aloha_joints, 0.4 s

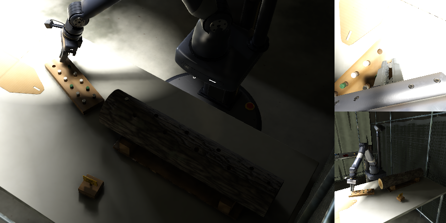R joints 46 44 80 0 36 0, 459 -409 45, 24 -25 -94, -72 -70 0, 11. Torso joints 429. Base. Camera 1346 561 1519, -50 -28 -82, -55 84 5
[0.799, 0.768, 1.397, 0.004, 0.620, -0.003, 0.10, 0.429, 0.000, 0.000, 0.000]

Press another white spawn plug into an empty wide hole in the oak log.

[0.757, 0.654, 1.405, 0.005, 0.730, 0.001, 0.00, 0.429, 0.000, 0.000, 0.000]
